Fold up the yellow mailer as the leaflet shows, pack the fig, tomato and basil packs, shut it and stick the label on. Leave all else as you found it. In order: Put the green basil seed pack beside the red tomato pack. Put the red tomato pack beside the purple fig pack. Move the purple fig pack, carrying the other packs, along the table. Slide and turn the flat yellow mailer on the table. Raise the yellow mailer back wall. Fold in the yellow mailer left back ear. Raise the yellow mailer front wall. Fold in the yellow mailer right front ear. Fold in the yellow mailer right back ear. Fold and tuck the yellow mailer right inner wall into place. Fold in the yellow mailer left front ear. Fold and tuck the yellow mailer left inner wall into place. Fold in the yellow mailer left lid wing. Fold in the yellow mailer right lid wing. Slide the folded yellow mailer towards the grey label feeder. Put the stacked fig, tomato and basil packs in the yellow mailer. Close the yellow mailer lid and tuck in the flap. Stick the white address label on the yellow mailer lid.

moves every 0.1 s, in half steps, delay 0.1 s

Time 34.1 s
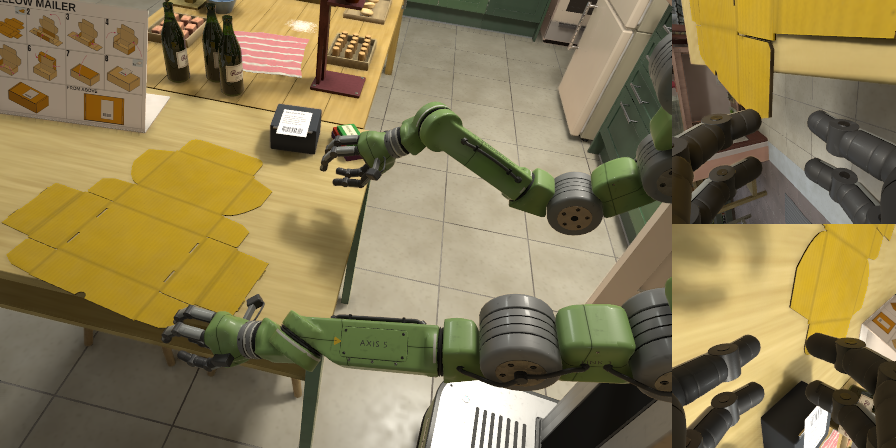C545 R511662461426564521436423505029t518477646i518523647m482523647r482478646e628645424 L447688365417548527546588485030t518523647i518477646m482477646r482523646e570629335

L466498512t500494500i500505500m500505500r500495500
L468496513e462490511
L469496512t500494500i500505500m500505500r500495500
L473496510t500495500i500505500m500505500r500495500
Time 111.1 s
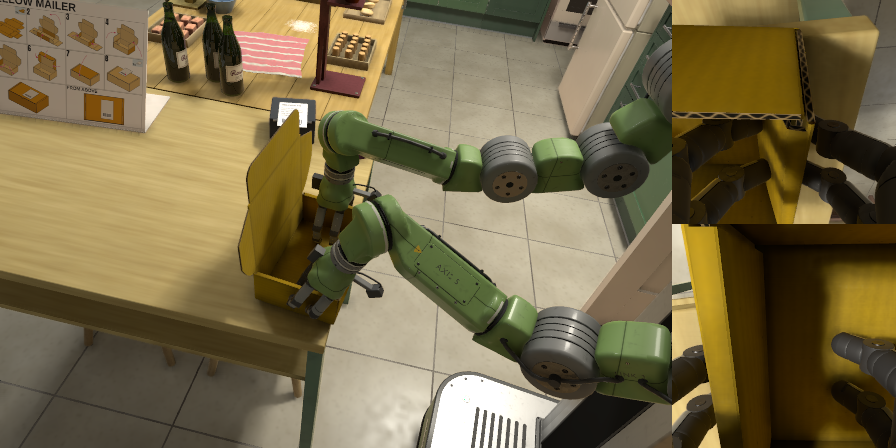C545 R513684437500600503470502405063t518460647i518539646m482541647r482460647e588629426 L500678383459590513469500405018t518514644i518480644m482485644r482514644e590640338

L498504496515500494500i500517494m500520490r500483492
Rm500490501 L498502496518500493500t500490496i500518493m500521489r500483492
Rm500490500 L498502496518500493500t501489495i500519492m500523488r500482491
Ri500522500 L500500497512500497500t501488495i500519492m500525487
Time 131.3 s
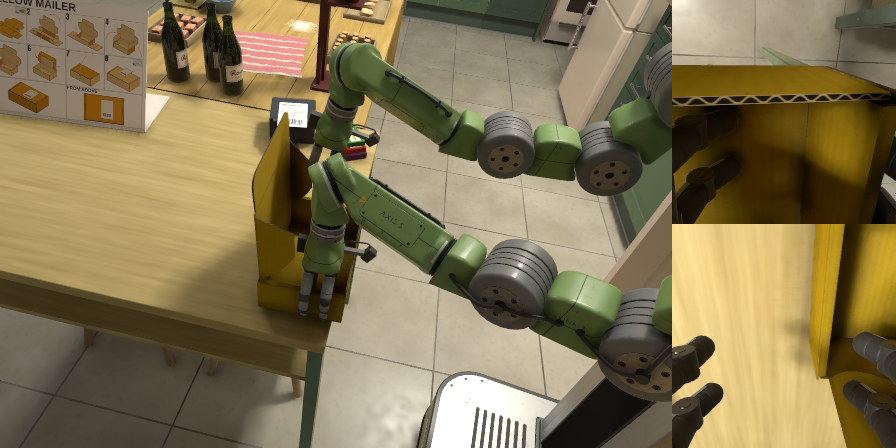C545 R502657451480598504483500401090t518447647i518553647m482550646r482448647e586620433 L506683388496598483483482403061t518539647i518461646m482462646r482539646e571624355

R450486483501500506500m500506499 Li500481502r500500501
R457494490 Lt500501500m500480500r500501500
R475498496500500503500m500506500 Li500481502m500479500r500501500
R490502500
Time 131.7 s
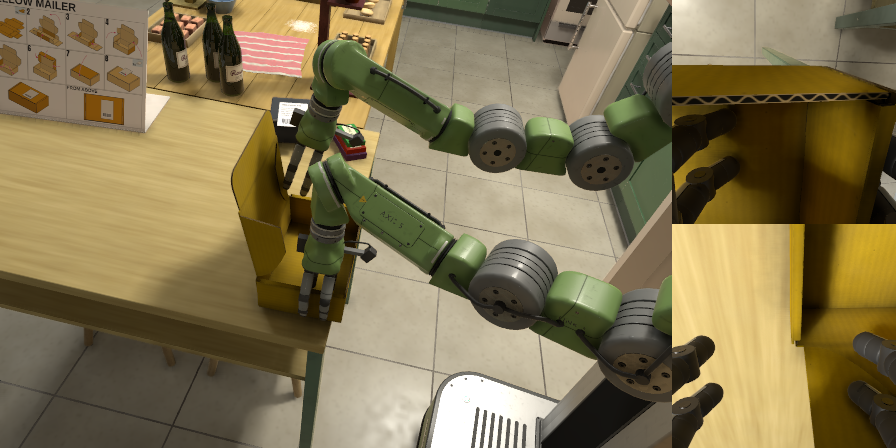C545 R494654447477597504483500401090t518447647i518553647m482553646r482448647e580616431 L506683388496598483483482403063t518540646i518461646m482461647r482539647e571624355

Rm500504500 Li500480501
R498504503m500503500
R512504497500500497500t500505500i500495500m500496500r500504500
R553504482497500490500m500494500 Lm500479500
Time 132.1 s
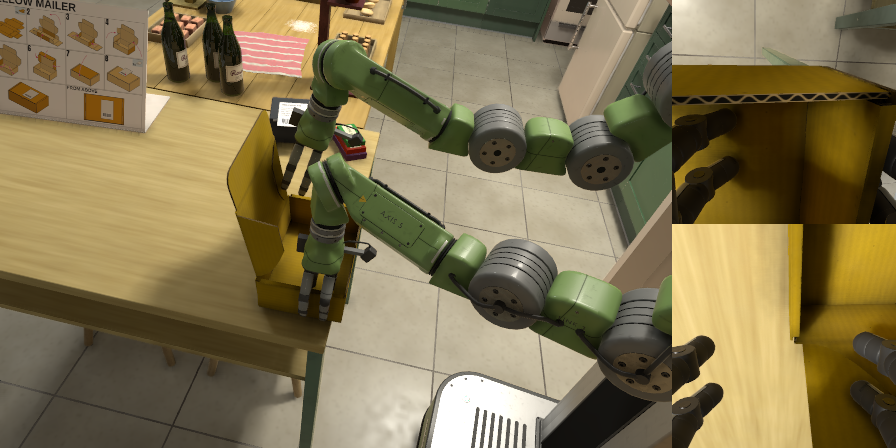C545 R494654447476597504483500401090t518447647i518553647m482555646r482448647e580616431 L506683388496598483483482403063t518540646i518461647m482460647r482540647e570624355

R589506472498500486500i500495500r500504500e556528482 L507532498493498500500i500479501
R604506471498502483500i500497500m500496500r500503500e565526484 L508518496e504514501
R594504491496508482500t500501500 L509502494496498499500
R568504539494520481500t500498500i500498500m500497501 L511488496
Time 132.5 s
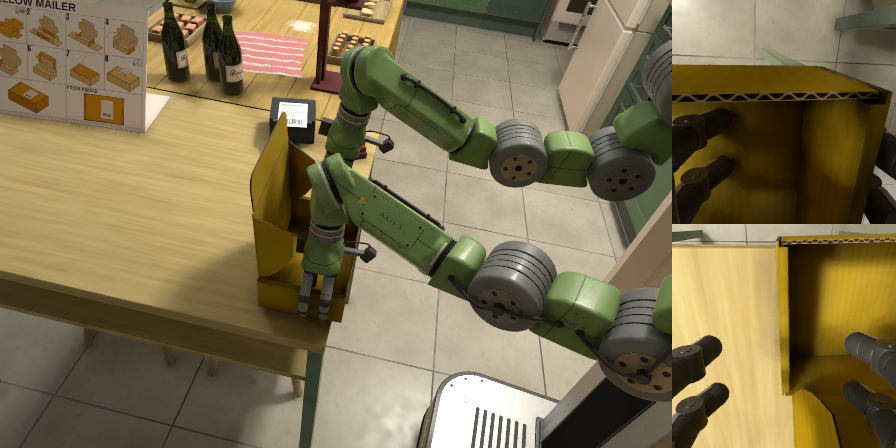C545 R512655442485599503482500402080t518452647i518548647m482549646r482452647e591621428 L506682387497599483484483403068t518540646i518456648m482453648r482540647e571624354

R546502579494530481500t500504500i500489500m500489500r500510500 L509482494499498502500t500496500i500492498m500495498r500496500
R534498595492536484500t500499500i500499500m500499500r500501500 L505484494502500504500t500495500i500497498m500501499r500495500
R526498595493536490500t500501500i500502500m500502500r500498500 L503494492505500504500t500495500i500501499m500504500r500495500
R520500590494536498500i500505500 L503500490508500503500t500496500i500504499m500506500r500495500
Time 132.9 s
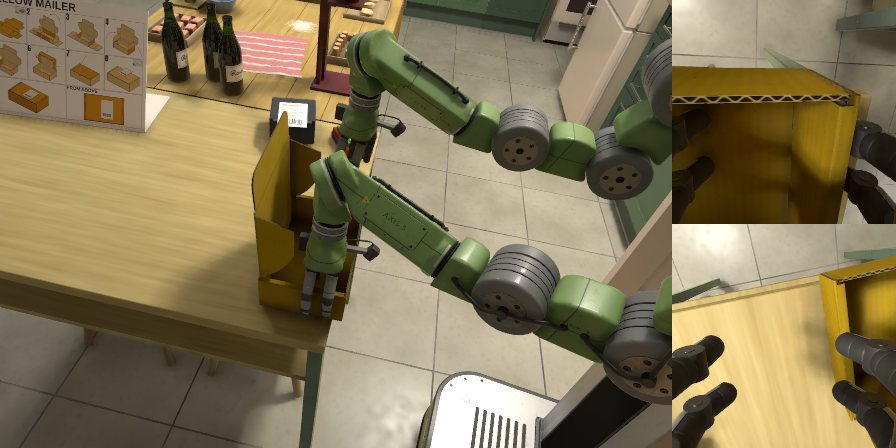C545 R521655458497600499460498408074t518453647i518543647m482543646r482456647e594616434 L507680387496599484484484403076t518536646i518443647m482443646r482536647e573624353

R512500587494536505500 L503500490508500503500t500496500i500505500r500495500
R509500584491538508500 L502502491506500505500t500496500i500505500m500505500r500495500
R508498583493538510500 L500502493506500505500t500496500i500506500m500506500r500495500
R508500583493536510500e502506547 L502502491508500503500t500496500m500506500r500495500e504504495
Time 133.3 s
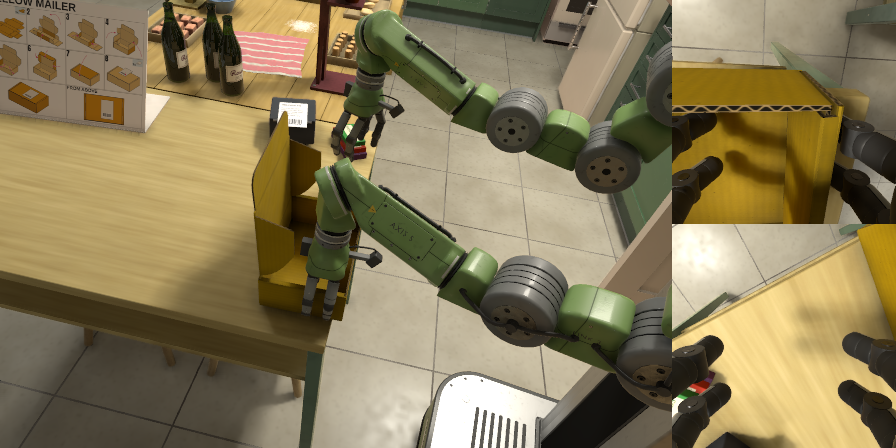C545 R524655477493600494437491423078t518453647i518547647m482546647r482453647e594613444 L507680385493599490485489402066t518531646i518449646m482449646r482531647e575627350

R508500583493536512500 L502502491508502503500t500496500i500505500m500506500r500495500
R507500580493536512500 L500502490508502503500t500496500i500506500m500506500r500495500
R507500580493536510500 L500502490508500503500t500496500m500505500r500495500
R507500580493536510500 L503504490508500503500t500496500i500505500m500505500r500495500
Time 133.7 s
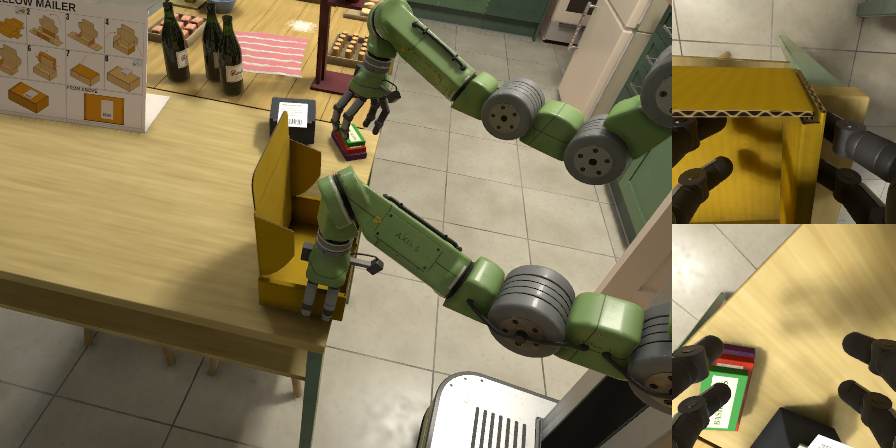C545 R524655496483598491420481444078t518453647i518547647m482546647r482453647e595613454 L507681384491599496484494401054t518526646i518455646m482457646r482525647e578628347

R506500582494536511500 L502502491508500503500t500496500i500505500m500505500r500495500
R507500580493536512500 L502502491506500505500t500496500i500505500m500505500r500495500
R507500580492536511500 L500502493505500504500t500496500i500505500m500505500r500495500
R507498580493536510500 Lt500496500i500505500m500505500r500495500
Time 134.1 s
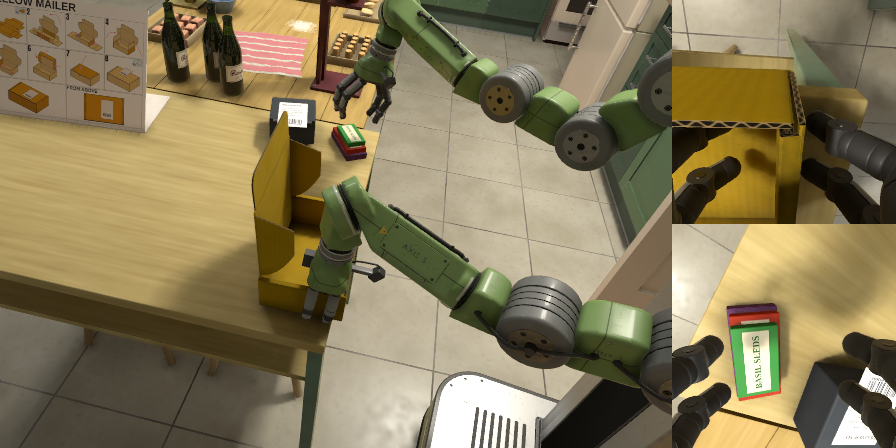C545 R525656514473596491409472469078t518453647i518547647m482546647r482453647e596610464 L507681382488599501484499401044t518521646i518461646m482463646r482519647e580630344

R507498580494538511500 Lt500496500i500505500m500505500r500495500
R507500580494538511500 Lt500496500i500505500m500505500r500495500
R505500566496530509500 Lt500496500i500505500m500505500r500495500
R502498534498516506500 Lt500496500i500505500m500505500r500495500
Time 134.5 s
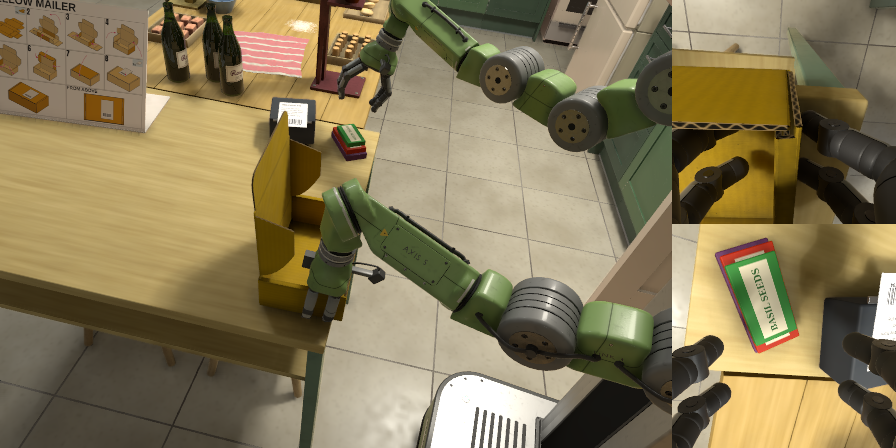C545 R526656532465593493407464496078t518453647i518547647m482546647r482453647e597606475 L507682382488599501484499401033t518515646i518467646m482468646r482513647e581631343

Lt500496500i500505500m500505500r500495500
L501500496t500496500i500505500m500505500r500499500
Lt500496500i500505500m500504500
R502498497 Lt500496500i500505500m500504500
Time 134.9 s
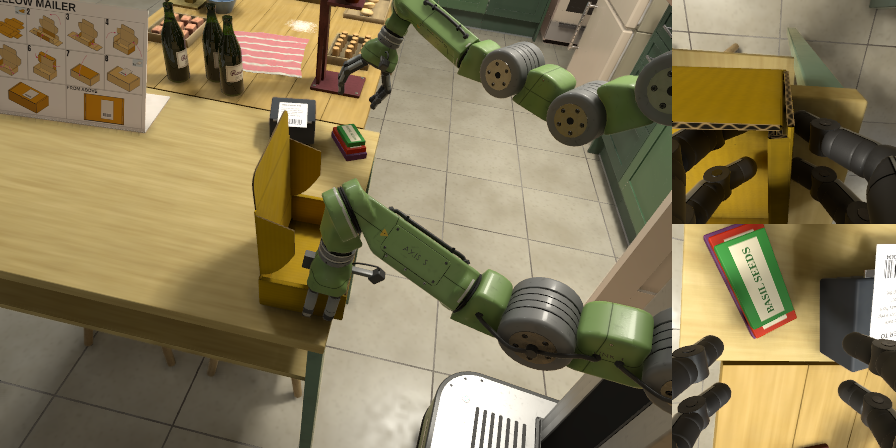C545 R526656535463593494407463500078t518453647i518547647m482546647r482453647e597604477 L507682382488599501484499401022t518510646i518472646m482474646r482510647e581631343

Lt500496500i500505500m500504500r500501500
R505498496 L504498498t500496500i500505500m500504500
R508496496 L505498496i500505500m500504500
L505498496t500498500i500505500m500504500
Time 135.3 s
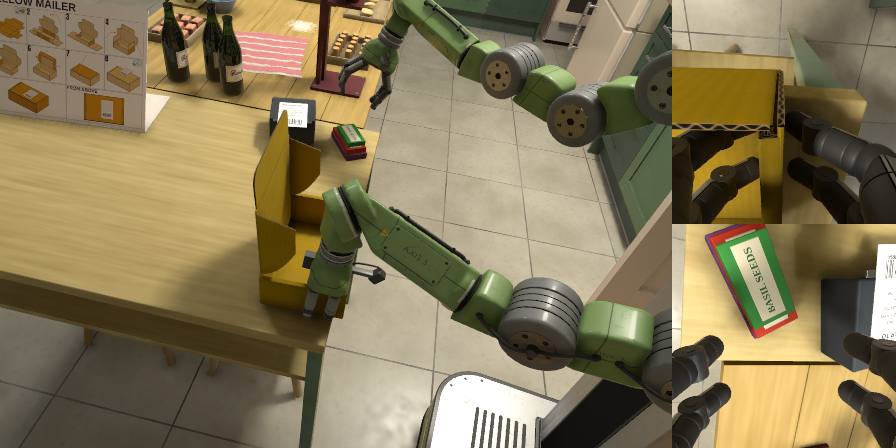C545 R527656535463593494407463500078t518453647i518547647m482546647r482453647e598605477 L507681382488599501484499401011t518506647i518478646m482479646r482511647e581631343

Li500505500m500504500
L501498498i500500501m500504500
Li500499500m500505500
Lt500495497i500507497m500505498r500493497
Lt500488494i500517493m500514494r500484492
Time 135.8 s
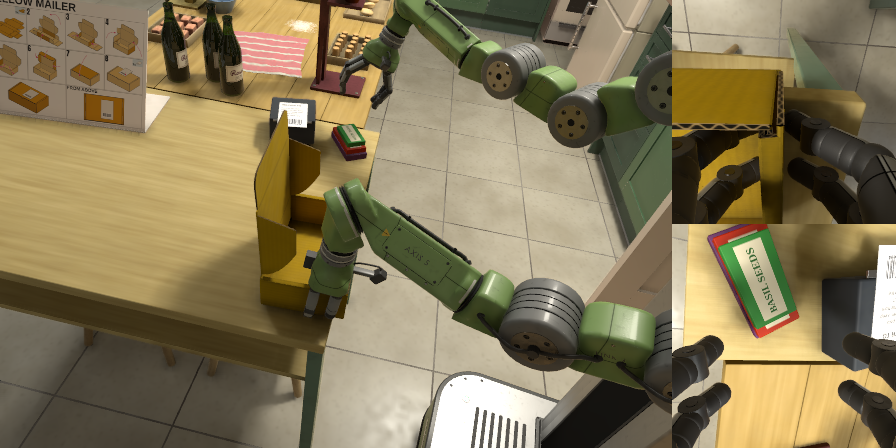C545 R527656535463593494407463500078t518453647i518547647m482546647r482453647e598605477 L507681382488599501484499401009t518506647i518481647m482482647r482511647e581631343

Lt500483491i500524490m500522490r500477488
Li500523490m500522490r500481490
hold
Lr500483491
B505499499
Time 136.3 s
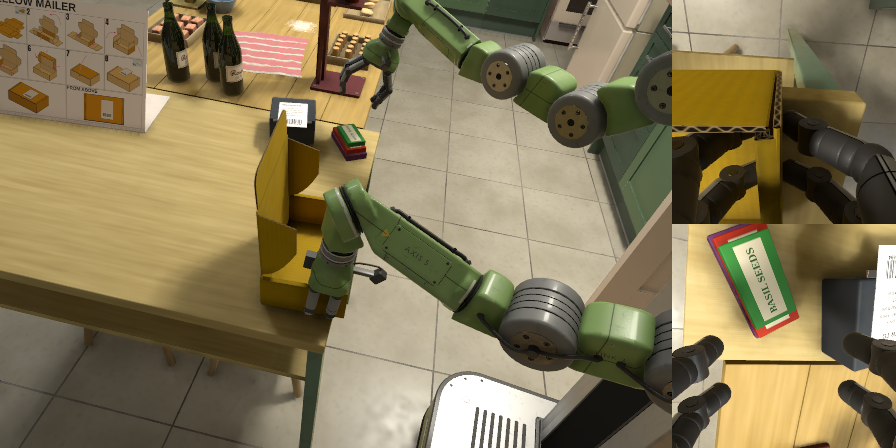C545 R527656535463593494407463500078t518453647i518547647m482546647r482453647e598605477 L507681382488599501484499401003t518503646i518484646m482485646r482505644e581631343

B514497500
B525494500
B534492501
B542491500
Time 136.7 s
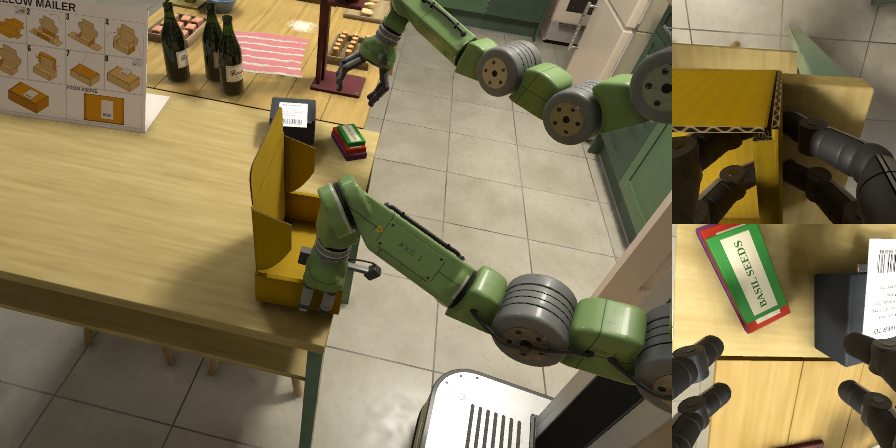C545 R523655537462592495407462500078t518453647i518547647m482546647r482453647e593605480 L503681384488599501484499401003t518503646i518484646m482485646r482505644e576631346

B546490501
B548489501
B548489501
B546490500
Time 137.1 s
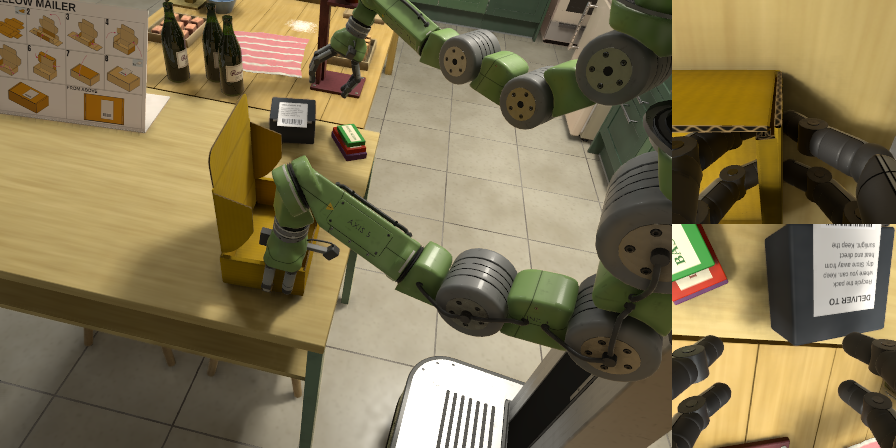C545 R505656548463593494407463500078t518453647i518547647m482546647r482453647e576605490 L485682395488599501484499401003t518503646i518484646m482485646r482505644e559631356

B540491500
B532492500
B523494500
L505496496502500501500 B513497500
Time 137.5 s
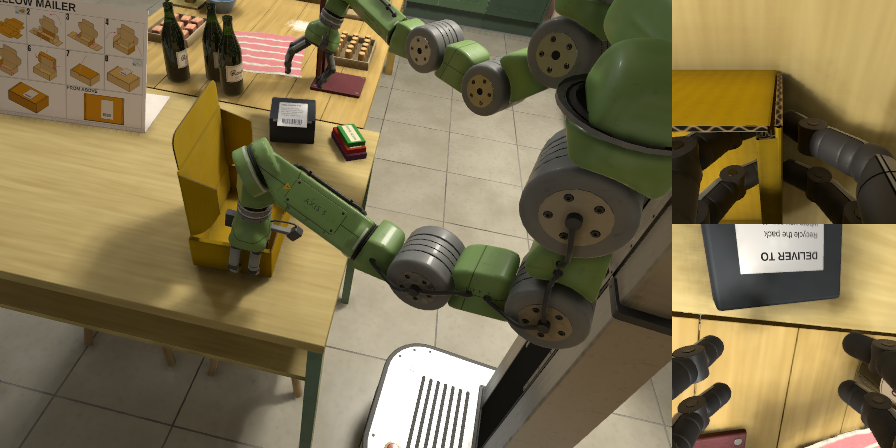C545 R489656558463593494407463500078t518453647i518547647m482546647r482453647e561605500 L470682405488599501484499401003t518503646i518484646m482485646r482505644e544631366

hold
hold
hold
hold
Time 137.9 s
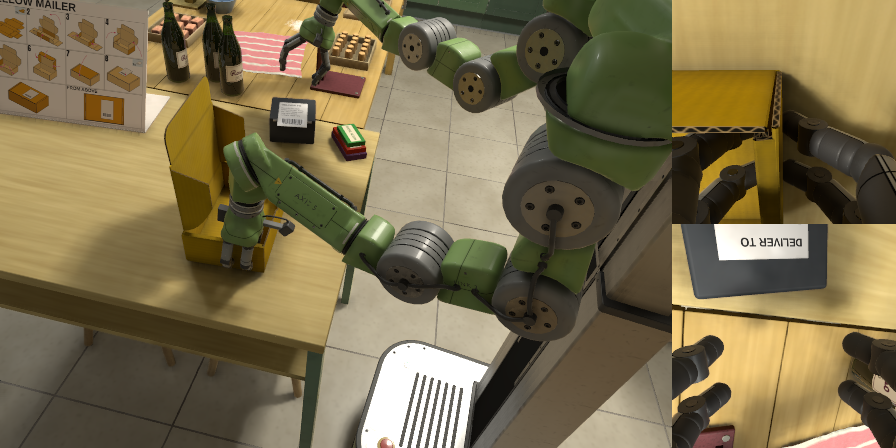C545 R487655559463593494407462500078t518453647i518547647m482546647r482453647e558605501 L467681406488599502484500401003t518503646i518484646m482485646r482505644e542631367

hold
hold
hold
hold
